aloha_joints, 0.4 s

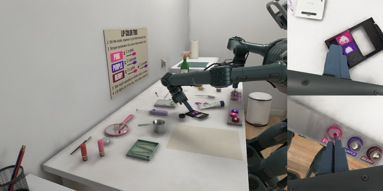R joints 100 36 -91 138 -84 86 61, 279 -91 99, 4 4 -100, 64 -77 0, 2. L joints 87 23 -102 54 -56 99 -127, 496 155 24, -52 -23 -82, -40 92 0, 0. Torso joints 259. Base. Camera 296 1169 458, 40 -86 -32, -91 -41 -5
[1.525, 0.409, -1.789, 0.945, -0.976, 1.723, -2.217, 0.00, 1.742, 0.636, -1.593, 2.401, -1.469, 1.494, 1.070, 0.02, 0.259, 0.000, 0.000, 0.000]

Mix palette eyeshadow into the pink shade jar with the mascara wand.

[1.516, 0.408, -1.793, 0.945, -0.982, 1.712, -2.220, 0.00, 1.745, 0.618, -1.586, 2.427, -1.463, 1.494, 1.113, 0.00, 0.259, 0.000, 0.000, 0.000]
